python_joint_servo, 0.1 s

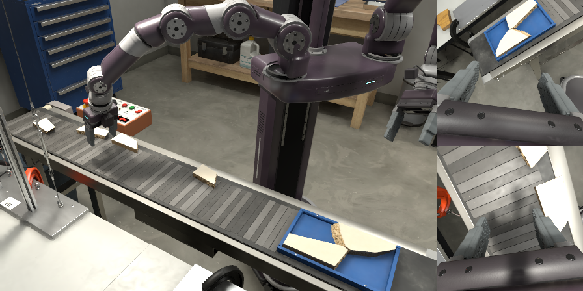R joints 107 70 12 49 -18 41 -118, -149 -722 75, -24 -9 -97, -39 92 1, 69. L joints -19 27 10 133 -50 -37 153, 403 -35 228, 34 -60 -72, -90 0 -43, 94. Torso joints 735. Base. Camera 912 -771 703, -76 33 -55, 40 92 1
right.servo_j([1.873, 1.230, 0.207, 0.853, -0.310, 0.713, -2.055])
right.gripper.move(0.069)
left.servo_j([-0.331, 0.468, 0.172, 2.318, -0.881, -0.639, 2.675])
left.gripper.move(0.094)
torso.move(0.735)
base.move(0.000, 0.000, 0.000)

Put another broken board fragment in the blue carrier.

right.servo_j([1.876, 1.238, 0.202, 0.846, -0.305, 0.717, -2.063])
left.servo_j([-0.336, 0.463, 0.174, 2.323, -0.871, -0.639, 2.669])
base.move(-0.030, -0.021, 0.000)
